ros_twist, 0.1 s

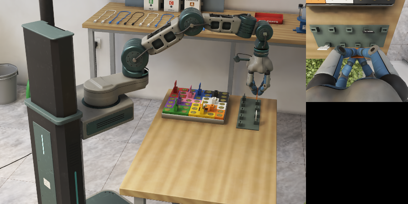R 590 -386 898, 1 -1 -100, 98 -18 1, 4, tips 0 -11 157, 11 0 157, 0 13 157, -13 0 157. Base. Camera -1010 -1463 1740, 61 66 -43, 73 -68 1

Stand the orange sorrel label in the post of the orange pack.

twist: {linear: {x: -0.161, y: 0.080, z: 0.048}, angular: {x: 0.00, y: 0.00, z: 0.00}}
gripper: {position: 0.000}
thumb: {thumb_x: 0.000, thumb_y: 0.000, thumb_z: 0.000}
index: {index_x: 0.000, index_y: 0.000, index_z: 0.000}
middle: {middle_x: 0.000, middle_y: 0.000, middle_z: 0.000}
ring: {ring_x: 0.000, ring_y: 0.000, ring_z: 0.000}
cmd_vel: {linear: {x: 0.000, y: 0.000}, angular: {z: 0.00}}
